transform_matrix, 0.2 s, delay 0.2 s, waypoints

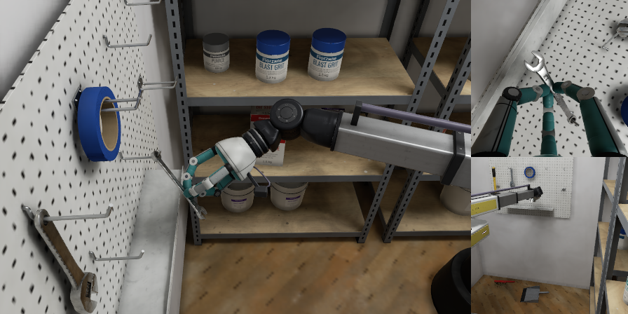R 232 939 1189, -42 82 -39, -6 41 91, 4, tips 0 -8 142, 12 7 146, -8 2 143. Camera -313 857 1803, 72 -1 -69, -2 -100 0
matrix: -0.905 -0.056 -0.421 0.232 -0.405 0.409 0.817 0.939 0.126 0.911 -0.393 1.189; gripper: 0.004; thumb: 0.000 -0.008 0.142; index: 0.012 0.007 0.146; middle: -0.008 0.002 0.143

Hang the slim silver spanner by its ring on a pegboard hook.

matrix: -0.831 -0.307 -0.463 0.258 -0.548 0.314 0.775 0.944 -0.093 0.898 -0.429 1.178; gripper: 0.000; thumb: 0.000 -0.004 0.141; index: -0.002 -0.001 0.137; middle: 0.001 -0.001 0.138
